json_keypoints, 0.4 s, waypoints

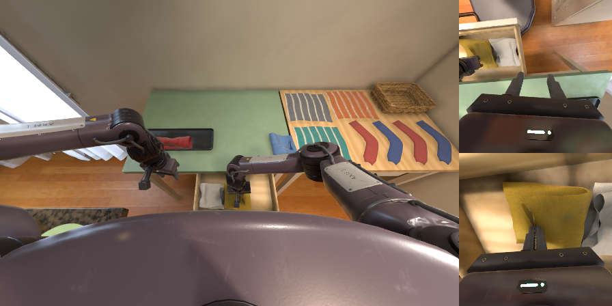R 340 -60 681, 0 -16 -99, -2 99 -16, 2. L 344 239 932, 0 0 -100, 17 99 0, 50. Base. Head 0 60. Camera 122 2 1505, 49 0 -87, 0 -100 0
{"right": {"points": [340.6, -40.9, 799.4, 340.3, -70.9, 682.7, 339.9, -49.2, 679.1]}, "left": {"points": [344.0, 238.8, 1052.2, 349.8, 273.1, 932.1, 337.9, 204.3, 932.2]}, "base": [0.0, 0.0, 0.000], "head": [0.001, 1.051]}

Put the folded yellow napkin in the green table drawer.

{"right": {"points": [340.7, -45.6, 806.7, 339.9, -70.6, 689.0, 339.7, -50.8, 686.4]}, "left": {"points": [344.0, 238.7, 1052.2, 349.7, 273.0, 932.2, 337.8, 204.3, 932.3]}, "base": [0.1, 0.0, 0.000], "head": [0.001, 1.049]}
